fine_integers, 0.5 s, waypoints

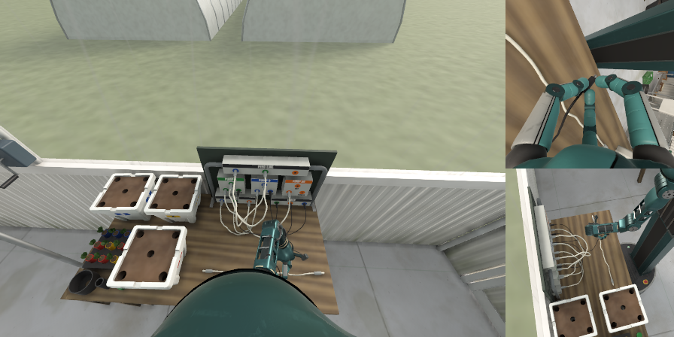R 257 -146 849, -69 12 -72, -29 86 42, 12, tips 0 -11 154, 17 10 152, -12 7 152. Base. Camera 109 -8 1728, 67 -7 -74, -10 -100 0
25668,-14592,84889,5648,-23401,-3894,1227,0,-1086,15398,1654,955,15216,-1156,667,15163,0,0,0

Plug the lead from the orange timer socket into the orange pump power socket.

29450,-17633,86950,-683,-25733,-7065,0,-100,-214,15002,1667,1000,15229,145,-33,14366,22,0,5
